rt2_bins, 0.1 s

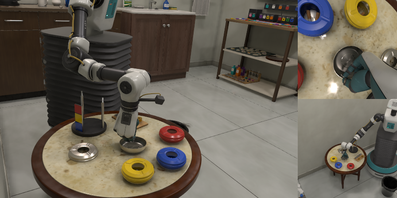R 470 -460 532, -10 62 -77, 3 -78 -63, 0, tips 13 39 123, 17 51 124, 7 44 66, -10 42 59, -21 40 53. Base. Camera 791 -1237 1030, -30 87 -38, 93 35 6

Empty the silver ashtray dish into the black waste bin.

0 128 128 129 128 128 128 255 128 128 128 128 128 128 128 128 128 128 128 128 128 128 129 128 128 128
